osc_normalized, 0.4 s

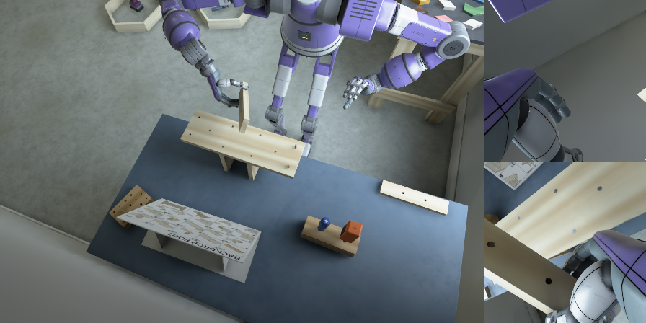R 409 -120 273, -22 92 -31, 52 -16 -84, 48, tips 15 14 124, 21 77 125, 4 77 125, -13 77 122. L 282 232 234, 97 -25 -2, 2 15 -99, 45, tips 15 -17 124, 21 -76 125, 4 -77 125, -13 -76 122. Base. Camera 1007 196 1194, -36 -22 -91, -37 93 -8

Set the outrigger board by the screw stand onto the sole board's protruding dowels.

[-0.003, 0.036, 0.008, 0.011, -0.002, -0.001, 0.30, 0.000, 0.000, 0.000, 0.000, 0.000, 0.000, 0.000, 0.000, 0.000, 0.000, 0.000, 0.000, 0.000, 0.000, 0.000, 0.000, 0.000, 0.000, 0.07, 0.000, 0.000, 0.000, 0.000, 0.000, 0.000, 0.000, 0.000, 0.000, 0.000, 0.000, 0.000, 0.000, 0.000, 0.000]
